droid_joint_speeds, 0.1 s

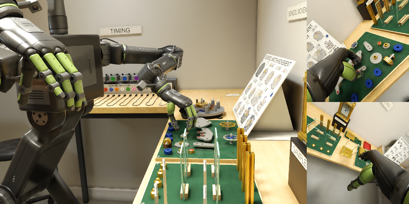R joints -17 79 59 116 86 -97 16, 350 -458 254, 0 0 -100, 100 0 0, 96, tips 15 -12 123, 21 106 124, 4 106 125, -13 107 122, -28 104 102. L joints 83 38 -99 131 32 -84 94, 428 84 42, 12 -1 -99, -99 8 -12, 25, tips 15 -27 124, 23 -67 125, 6 -67 125, -10 -40 66, -21 -39 60. Torso joints 431. Base. Camera 683 -835 344, -36 91 -21, 93 35 -5

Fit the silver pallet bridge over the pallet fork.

[0.00, 0.00, 0.00, 0.00, 0.00, 0.00, 0.00, 0.00, 0.000, 0.000, 0.000, 0.000, 0.000, 0.000, 0.000, 0.000, 0.000, 0.000, 0.000, 0.000, 0.000, 0.000, 0.000, -0.16, 0.00, -0.09, -0.08, -0.22, 0.09, 0.02, 0.73, 0.000, 0.000, 0.000, 0.000, 0.000, 0.000, 0.000, 0.000, 0.000, 0.000, 0.000, 0.000, 0.000, 0.000, 0.000, 0.000, 0.000, 0.000, 0.00]
